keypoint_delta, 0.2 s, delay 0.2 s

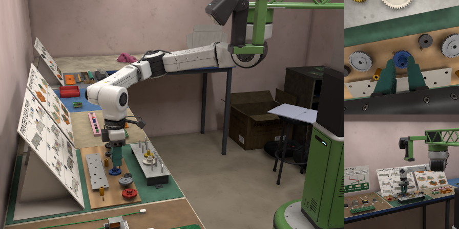R -179 573 1130, 0 100 0, 30 0 -95, 24. Base. Camera 626, 1 34 94, 100 -2 0

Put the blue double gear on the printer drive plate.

R500512500506500477492500522 B500500500
